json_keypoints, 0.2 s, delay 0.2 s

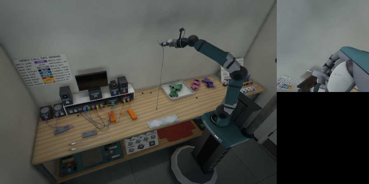R 448 -453 822, 94 -26 -20, -32 -86 -41, 1, tips 18 34 106, 19 56 108, 7 45 62. Base. Camera 976 491 1282, -28 -70 -66, -94 34 3
{"arm": {"points": [334.3, -421.9, 846.1, 451.1, -444.1, 826.3, 444.2, -462.4, 817.7], "thumb": [18.2, 34.1, 106.3], "index": [19.1, 55.6, 107.9], "middle": [6.6, 45.3, 62.2]}, "base": [0.0, 0.0, 0.000]}

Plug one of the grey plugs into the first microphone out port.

{"arm": {"points": [335.3, -421.6, 846.1, 451.7, -444.7, 825.9, 445.2, -461.8, 817.9], "thumb": [18.9, 38.2, 104.4], "index": [19.8, 51.4, 105.7], "middle": [6.5, 45.4, 62.2]}, "base": [55.0, 0.0, 0.000]}
